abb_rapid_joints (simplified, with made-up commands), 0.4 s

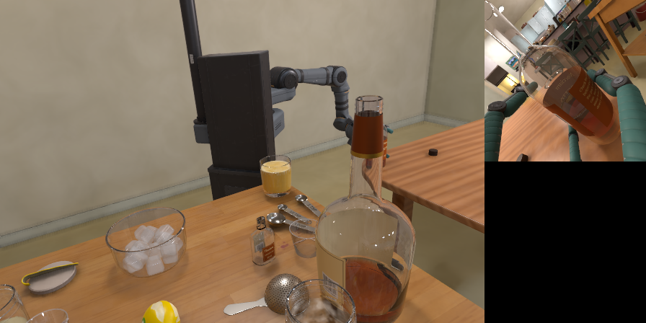R joints 28 9 89 86 -110 102 -36, 250 -476 844, -75 -65 -11, -66 76 -1, 115. Torso joints 757. Base. Camera -1143 -511 1364, 83 41 -38, 40 -91 -10
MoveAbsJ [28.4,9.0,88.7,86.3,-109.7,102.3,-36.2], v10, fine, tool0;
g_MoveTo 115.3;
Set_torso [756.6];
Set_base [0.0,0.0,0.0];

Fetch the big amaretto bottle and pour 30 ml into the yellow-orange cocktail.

MoveAbsJ [28.0,9.4,76.3,98.4,-110.2,102.0,-36.1], v200, fine, tool0;
g_MoveTo 106.7;
